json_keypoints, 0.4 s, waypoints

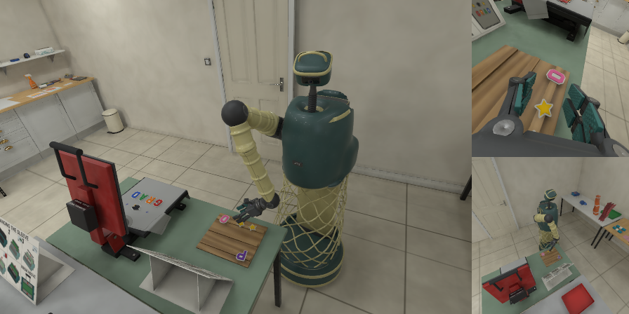R 536 -174 100, 29 -74 -61, -93 -36 0, 61. Base. Camera 1267 528 1149, -61 -57 -55, -62 78 -11
{"arm": {"points": [501.5, -84.9, 173.6, 574.1, -158.8, 100.7, 498.3, -188.2, 100.3]}, "base": [0.0, 0.0, 0.000]}

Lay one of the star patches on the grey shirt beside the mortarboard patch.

{"arm": {"points": [500.5, -86.0, 119.2, 573.1, -159.9, 46.2, 497.2, -189.2, 45.9]}, "base": [0.1, 0.0, 0.000]}
